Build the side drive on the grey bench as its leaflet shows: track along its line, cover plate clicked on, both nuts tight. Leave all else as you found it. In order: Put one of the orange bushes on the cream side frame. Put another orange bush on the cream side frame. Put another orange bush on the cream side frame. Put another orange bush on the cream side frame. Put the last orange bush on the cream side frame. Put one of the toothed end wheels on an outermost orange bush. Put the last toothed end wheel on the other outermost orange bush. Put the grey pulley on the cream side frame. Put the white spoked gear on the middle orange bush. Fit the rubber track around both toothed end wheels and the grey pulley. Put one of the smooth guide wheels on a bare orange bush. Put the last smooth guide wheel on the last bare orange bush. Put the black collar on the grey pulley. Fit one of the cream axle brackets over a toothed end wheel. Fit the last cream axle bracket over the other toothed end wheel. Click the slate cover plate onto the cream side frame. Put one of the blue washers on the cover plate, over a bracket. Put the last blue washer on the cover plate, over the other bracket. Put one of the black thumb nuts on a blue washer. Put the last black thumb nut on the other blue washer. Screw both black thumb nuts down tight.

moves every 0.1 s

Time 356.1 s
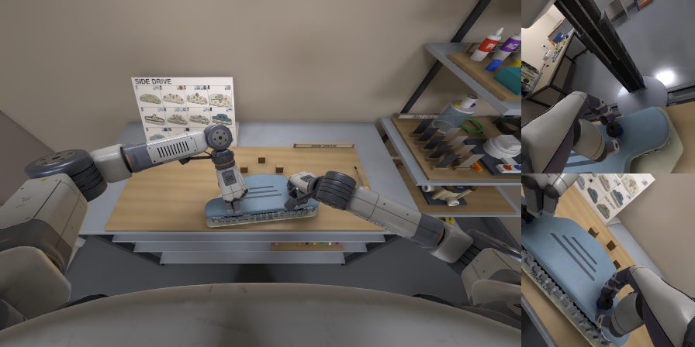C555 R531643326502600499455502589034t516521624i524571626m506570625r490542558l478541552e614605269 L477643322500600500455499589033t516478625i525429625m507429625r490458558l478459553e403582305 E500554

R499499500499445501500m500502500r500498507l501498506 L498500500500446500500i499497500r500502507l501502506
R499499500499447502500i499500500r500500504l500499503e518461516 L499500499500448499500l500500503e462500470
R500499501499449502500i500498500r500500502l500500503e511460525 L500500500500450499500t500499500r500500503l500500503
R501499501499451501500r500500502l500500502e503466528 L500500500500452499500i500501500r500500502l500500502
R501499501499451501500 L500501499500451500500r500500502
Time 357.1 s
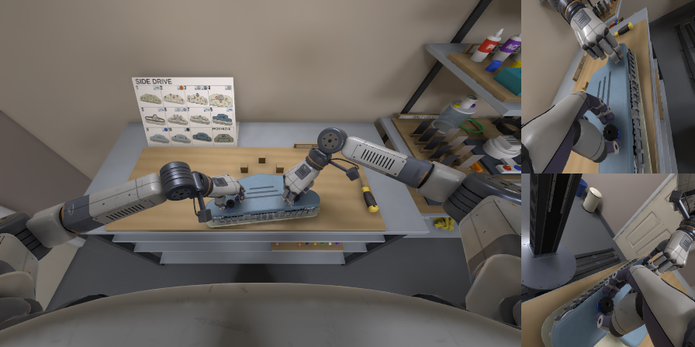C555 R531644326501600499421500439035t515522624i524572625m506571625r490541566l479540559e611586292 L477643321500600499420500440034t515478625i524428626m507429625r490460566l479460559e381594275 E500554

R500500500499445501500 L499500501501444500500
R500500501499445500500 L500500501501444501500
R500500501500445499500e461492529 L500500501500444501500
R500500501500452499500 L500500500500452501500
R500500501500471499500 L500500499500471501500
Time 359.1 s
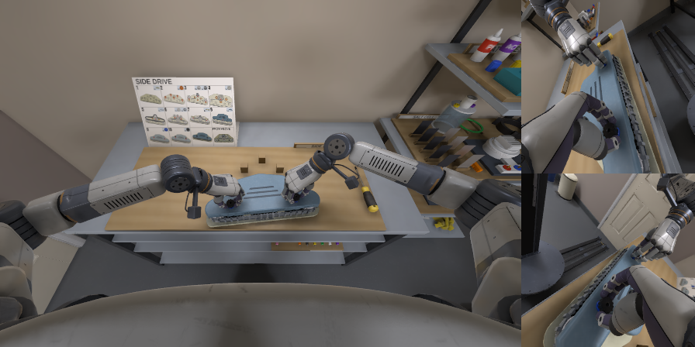C555 R531643327500600500404500470022t515525624i524562625m507564626r490541566l478539559e615586288 L476643321499600500404499471020t517472624i524439625m506436625r490460564l479461557e380589279 E500554

R501500502501518500500t502518495i499493497m499489495l501500497 L500499502500518499500r500500497l501499497e500482515
R501499502500517501500t501516496m499489496r500500497 L500499502500517499500t499482495e502484514
R500499501500517501500i499493498r500500497l501501497 L500499502500517499500r500500497l500500498
R500499501500517500500 L500499502500517500500t498482495i498509497l500500498
R501500501501524500500i498493498r500500497l501501498 L500500502500524500500r500499497l500500498
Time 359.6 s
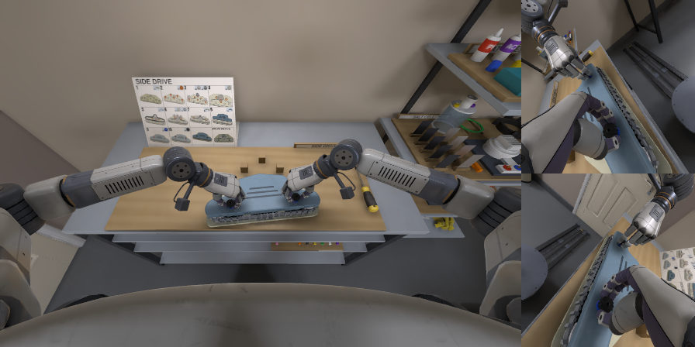C555 R530643327500600500400500500020t516527624i524561625m506564626r490541561l479540555e619585283 L476643321499600500400499500020t518472624i524438625m506436625r490460560l479460553e381583285 E500554

R500500501500536500500r500500497l500500498e511509478 L500500502500537500500
R500500501500546500500e505528468 L501500502500547500500r500499498l500499498
R501500501500553500500r500501497l500500498e494546462 L501500503499554500500
R502500501500556500500e486547466 L501499503499556500500r499499498
R502500501500557500500 L501499502500556500500
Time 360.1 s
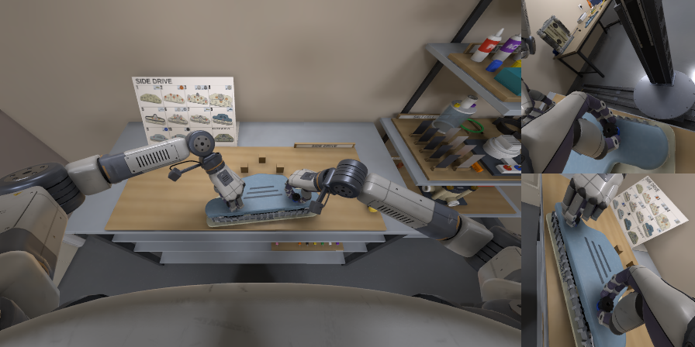C555 R530643327500600500432500574020t515528624i524562625m506564626r490541557l479540552e620599269 L476643321499600500433500574020t518471624i524438625m506436625r490458557l479459551e394584297 E500554

R502500500500557499500t500514496m500488495r499501499l500501499 L502500502500557500500t497483495r500499499l500499500
R502500500500557499500 L502499502500557500500e543493530
R502500500500549499500 L503499502499549500500
R502500499500529499500 L503499501499528500500
R502500498500511499500r500501499l500501499 L503499501500511501500
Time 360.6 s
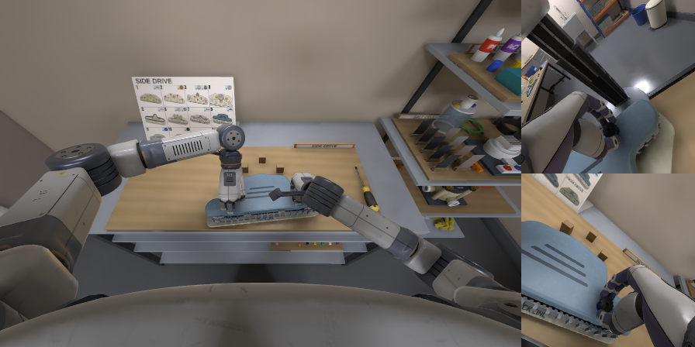C555 R531643327499600500499500600020t515528624i524562625m507564626r490542557l478541552e604617265 L476643321500600499499501600020t518471624i524438626m506436625r490458556l478459551e411582309 E500554

hold
hold
R502500498499499499500t500512497i499493498m499489496 L504499500501499499500t497486496i498509497m500508497r499499500
R503500498498497499500t500505499i500497499m500496498 L505499500501498499500t499494499i499504499m500504499r500499500
R503500497498493499500t500499500i500501500m500501500 L505499500501494499500t500501500i500499500m500499500r500501500
